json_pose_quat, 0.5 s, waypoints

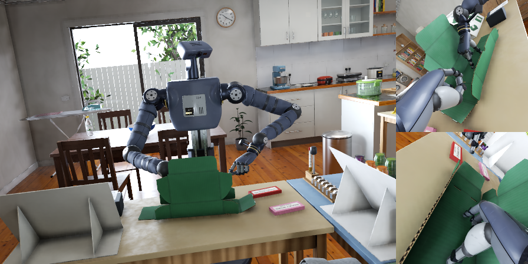R 484 -23 14, 2 1 -100, 7 100 1, 65, tips 13 -9 124, 14 97 126, 7 45 63, -10 43 56, -22 42 51. L 373 198 91, 19 -19 -96, -66 71 -27, 0, tips 32 -78 95, 28 -110 121, 6 -40 64, -10 -37 59, -22 -38 55. Base. Camera 1850 113 659, -98 -6 -21, -4 99 -9
{"right": {"position": [0.484, -0.023, 0.014], "rotation": [0.008, 0.033, 0.999, 0.007], "gripper": 0.065, "thumb": [0.013, -0.009, 0.124], "index": [0.014, 0.097, 0.126], "middle": [0.007, 0.045, 0.063], "ring": [-0.010, 0.043, 0.056], "little": [-0.022, 0.042, 0.051]}, "left": {"position": [0.373, 0.198, 0.091], "rotation": [0.055, -0.363, 0.922, -0.123], "gripper": 0.000, "thumb": [0.032, -0.078, 0.095], "index": [0.028, -0.110, 0.121], "middle": [0.006, -0.040, 0.064], "ring": [-0.010, -0.037, 0.059], "little": [-0.022, -0.038, 0.055]}, "base": [0.000, 0.000, 0.000]}

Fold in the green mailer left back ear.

{"right": {"position": [0.481, -0.027, -0.005], "rotation": [-0.001, 0.032, 0.999, 0.001], "gripper": 0.050, "thumb": [0.015, 0.002, 0.127], "index": [0.015, 0.091, 0.128], "little": [-0.021, 0.042, 0.051]}, "left": {"position": [0.478, 0.251, 0.063], "rotation": [0.085, -0.331, 0.931, -0.130], "ring": [-0.010, -0.037, 0.058]}, "base": [0.000, 0.000, 0.001]}
